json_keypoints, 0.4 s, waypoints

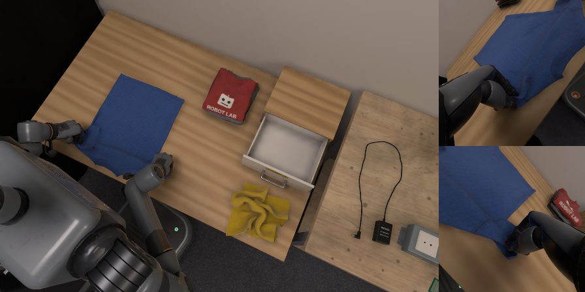R 313 -10 28, -15 -7 -99, 90 42 -16, 0, tips 14 42 124, 23 46 124, 6 55 126, -13 48 121. L 211 339 30, -17 2 -99, -97 16 17, 0, tips 13 -40 124, 24 -53 126, 6 -55 126, -13 -48 121. Base. Camera 221 -353 1196, 25 18 -95, 58 -81 0
{"right": {"points": [331.1, -1.4, 146.1, 304.4, -13.9, 29.3, 322.3, -5.6, 26.1], "thumb": [13.7, 42.2, 123.8], "index": [23.4, 46.4, 123.5], "middle": [5.6, 54.6, 125.8], "ring": [-12.6, 47.6, 121.1]}, "left": {"points": [230.9, 335.7, 148.1, 201.4, 340.2, 31.5, 220.8, 337.0, 28.1], "thumb": [13.4, -39.7, 124.0], "index": [23.9, -52.6, 125.6], "middle": [5.6, -54.9, 126.3], "ring": [-12.6, -47.7, 121.3]}, "base": [0.0, 0.0, 0.000]}

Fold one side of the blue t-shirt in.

{"right": {"points": [330.1, -5.7, 149.1, 269.5, -33.4, 37.5, 359.1, 8.2, 23.2], "thumb": [15.5, -2.6, 124.8], "index": [28.5, 99.1, 125.8], "middle": [5.6, 98.9, 125.6], "ring": [-17.4, 99.0, 122.2]}, "left": {"points": [227.3, 338.9, 150.6, 157.6, 349.8, 39.7, 262.4, 332.5, 24.1], "thumb": [17.3, 8.1, 123.1], "index": [29.0, -101.9, 124.7], "middle": [5.6, -101.3, 125.6], "ring": [-17.4, -101.6, 121.9]}}
